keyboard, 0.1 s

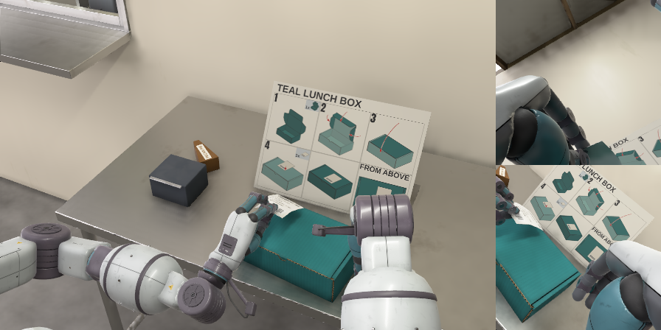R 182 833 778, 0 100 3, 19 -3 98, 50, tips 21 23 153, 30 93 154, 6 93 155. L 5 867 964, 54 16 83, -8 99 -14, 0, tips 22 -49 152, 30 -64 155, 6 -67 154. Base. Camera 1023, -3 61 79, 100 5 0

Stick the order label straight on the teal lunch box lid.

R> x1 L> d13 s8
